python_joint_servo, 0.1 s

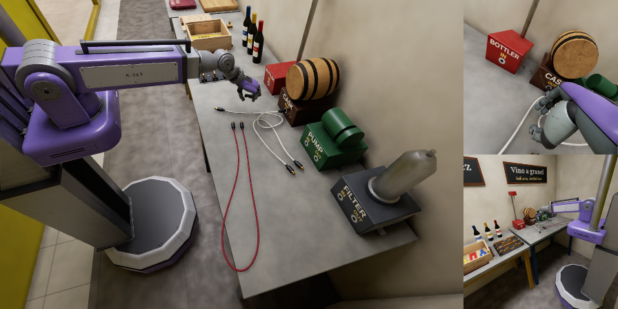R joints -5 80 27 -11 -44 26, 665 49 923, 2 9 -100, 97 -25 0, 29, tips 15 26 122, 24 69 123, 6 70 123, -8 31 78, -18 32 71. Torso joints 705. Base. Camera 326 -634 1522, 21 55 -80, 94 -35 1
arm.servo_j([-0.087, 1.404, 0.027, -0.185, -0.772, 0.457])
arm.gripper.move(0.029)
arm.move_thumb(0.015, 0.026, 0.122)
arm.move_index(0.024, 0.069, 0.123)
arm.move_middle(0.006, 0.070, 0.123)
arm.move_ring(-0.008, 0.031, 0.078)
arm.move_little(-0.018, 0.032, 0.071)
torso.move(0.705)
base.move(0.000, 0.000, 0.000)

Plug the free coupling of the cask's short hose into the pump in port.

arm.servo_j([-0.038, 1.398, 0.019, 0.121, -0.756, -0.029])
arm.move_thumb(0.015, 0.025, 0.122)
arm.move_ring(-0.008, 0.031, 0.077)
